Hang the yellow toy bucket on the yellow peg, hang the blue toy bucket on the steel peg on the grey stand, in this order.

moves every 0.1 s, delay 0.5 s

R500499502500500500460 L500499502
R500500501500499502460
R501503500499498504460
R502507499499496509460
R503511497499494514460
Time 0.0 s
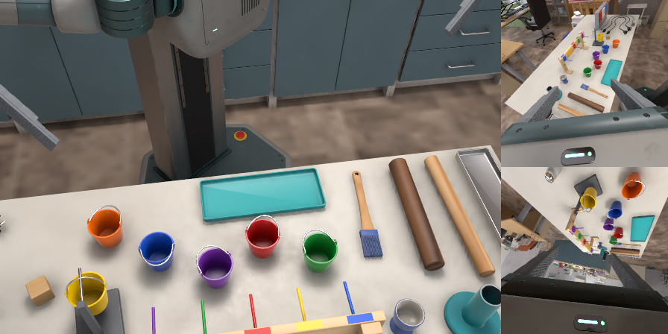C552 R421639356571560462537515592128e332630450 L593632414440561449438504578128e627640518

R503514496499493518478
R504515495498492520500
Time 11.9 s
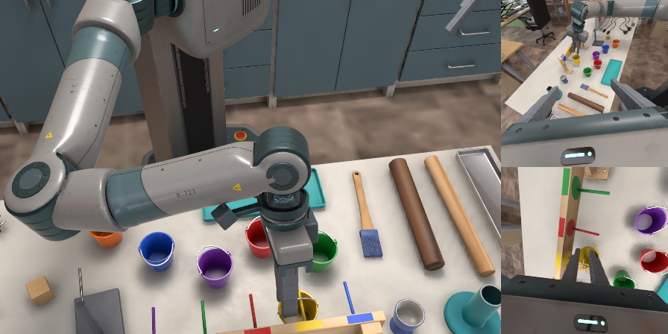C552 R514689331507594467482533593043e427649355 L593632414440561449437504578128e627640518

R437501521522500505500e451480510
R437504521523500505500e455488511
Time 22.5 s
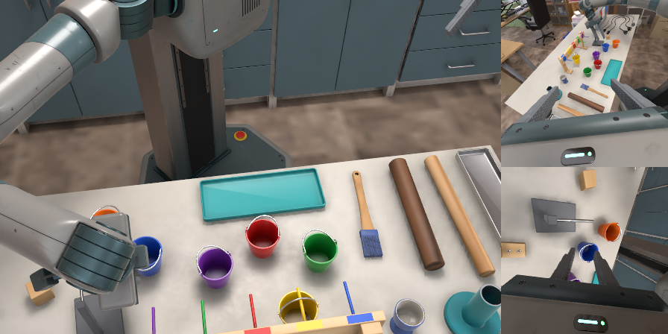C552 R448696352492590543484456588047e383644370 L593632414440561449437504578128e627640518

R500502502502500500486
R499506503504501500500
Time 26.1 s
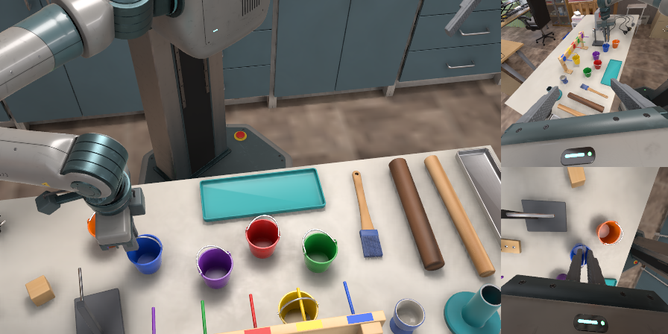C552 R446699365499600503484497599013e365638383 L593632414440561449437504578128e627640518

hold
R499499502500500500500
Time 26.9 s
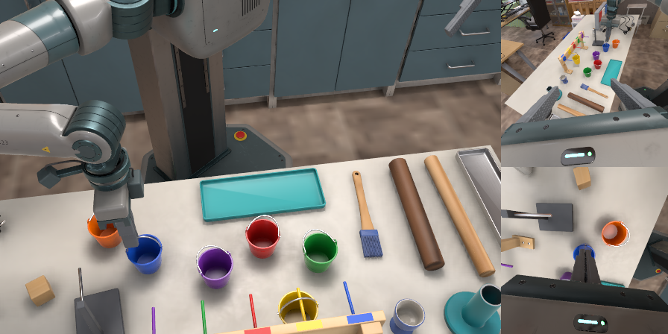C552 R446699364502600492484508598002e362637386 L593632414440561449437504578128e627640518

R500491501499500500500
R500481501498499500500
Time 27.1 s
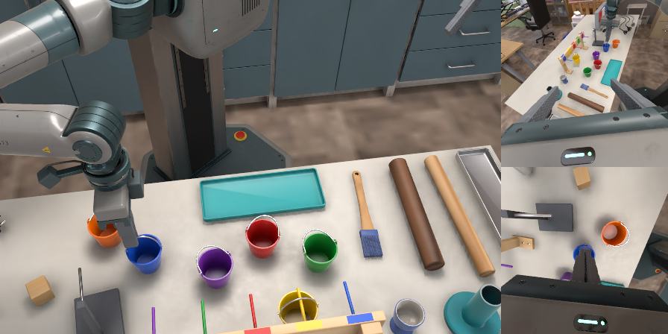C552 R446699364502600492484508598002e362637386 L593632414440561449437504578128e627640518

R499464500497498499500
R496452500495497499500
R482452497493496499500e489498511
R466462494492495499500e475499528
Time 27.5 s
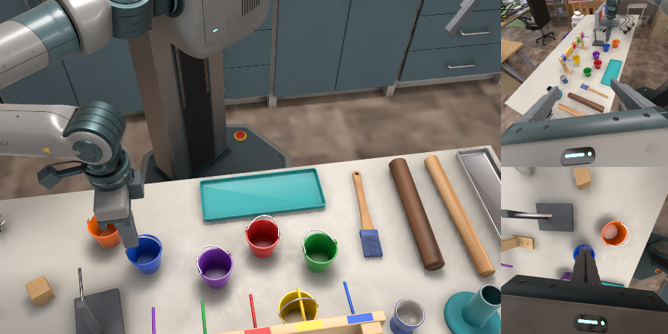C552 R446699364502600492484508598002e362637386 L593632414440561449437504578128e627640518

R452478490491495498500
R447492487491494498500
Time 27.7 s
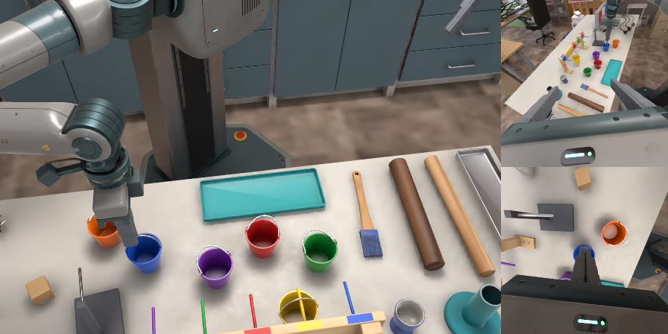C552 R446693364502600490483510598002e362636386 L593632414440561449437504578128e627640518

R453502483492495498500
R465506479493496499500
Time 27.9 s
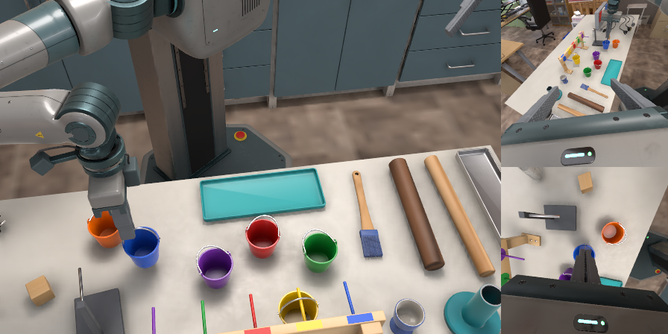C552 R445687364503599488482513598002e360636388 L593632414440561449437504578128e627640518

R481507480
R493506484
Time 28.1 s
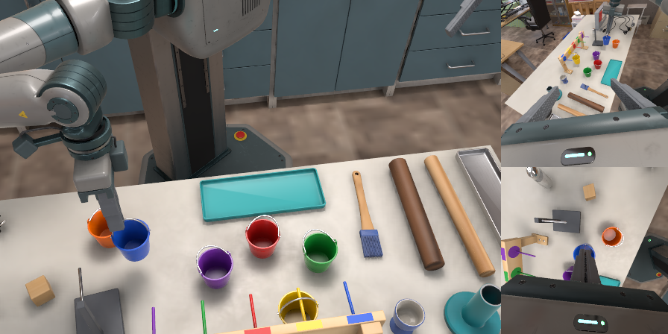C552 R439681362504598483479518596002e354635395 L593632414440561449437504578128e627640518

R499503490
R500501496499500500500
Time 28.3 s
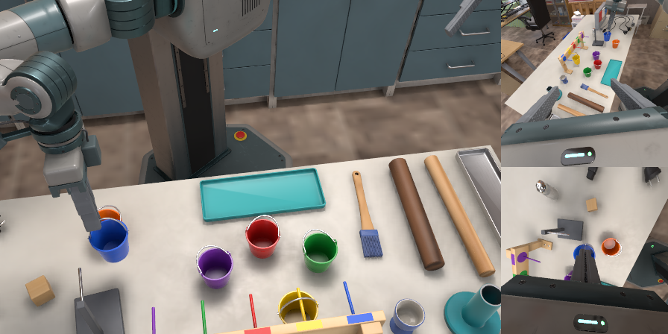C552 R430680360507597478476523594002e347635406 L593632414440561449438504578128e627640518

R500499500
hold
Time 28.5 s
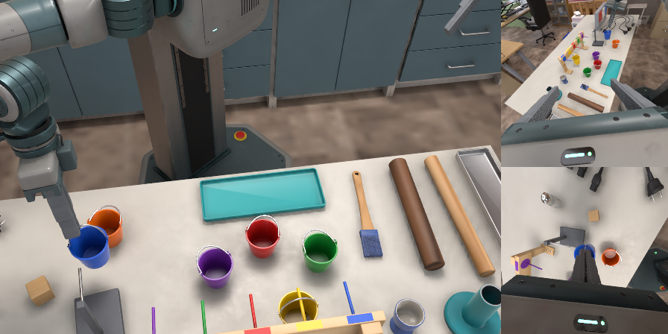C552 R424681356508596475474526593002e344634410 L593632414440561449437504578128e626640518

hold
hold
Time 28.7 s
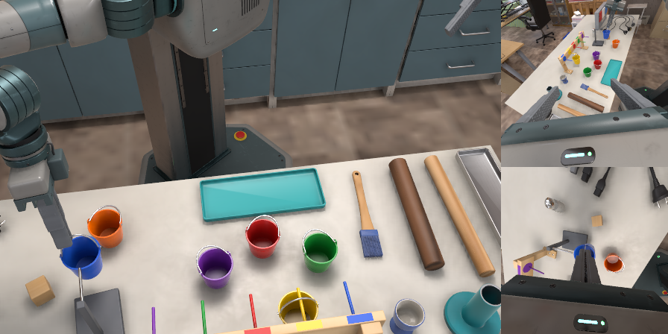C552 R423682353508596474474527593002e345634410 L593632414440561449437504578128e626640518

hold
R502500495
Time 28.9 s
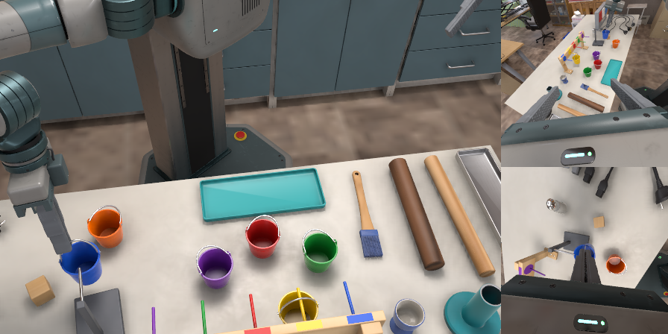C552 R423683352508596474474528592002e344634410 L593632414440561449438504578128e627640518

R504502488
R506504479
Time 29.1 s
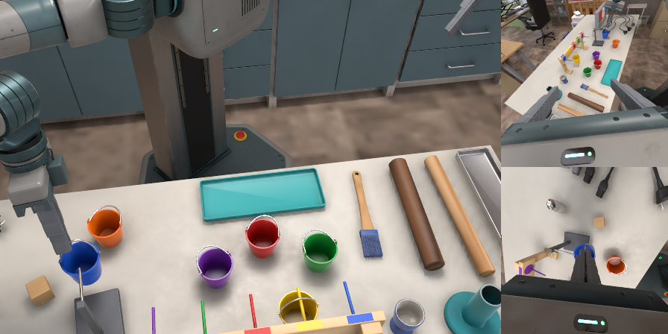C552 R423683352508596473474528592002e344634410 L593632414440561449438504578128e627640518

R507504474
R507504475
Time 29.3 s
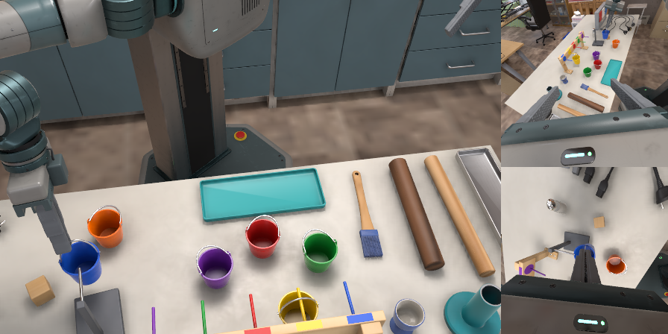C552 R423683352508596473474528592002e344634410 L593632414440561449437504578128e627640518

R507504479
R504505486
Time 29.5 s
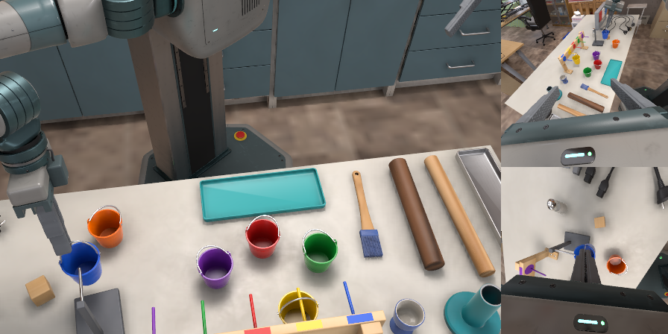C552 R424683350508596474474528592002e345634408 L593632414440561449437504578128e627640518

R502507493
R501508498
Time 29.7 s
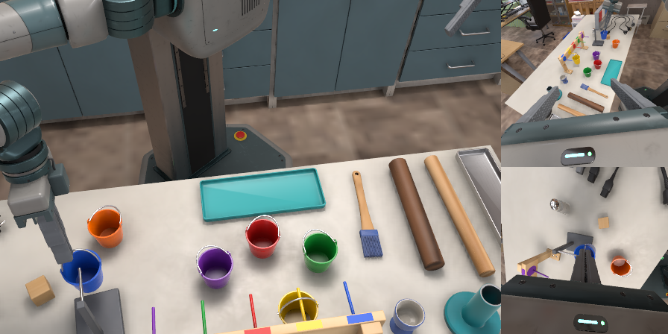C552 R425684344508596474474527593002e347634405 L593632414440561449437504578128e627640518

R500508500500500501520e501504497
R500505501
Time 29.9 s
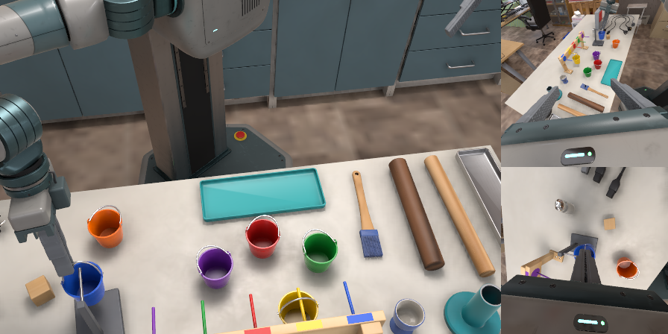C552 R427685341508596474474527593002e349634402 L593632414440561449437504578128e627640518

hold
hold
